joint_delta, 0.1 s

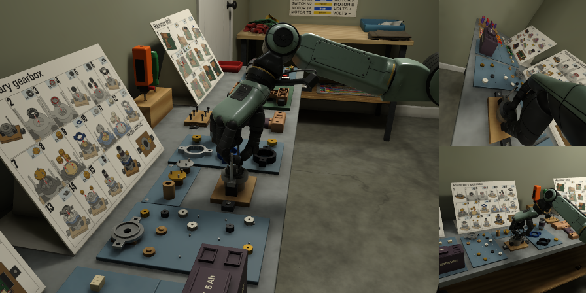R joints 23 4 102 32 -80 -50, 562 -69 57, 6 4 -100, 87 49 7, 1, tips 22 40 129, 25 66 131, 8 54 76, -13 51 68. Torso joints 766. Camera 753 659 437, -19 -89 -42, -98 21 0

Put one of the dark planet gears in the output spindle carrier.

R500499493501507496499t500506498i500495498m500500500r500500500
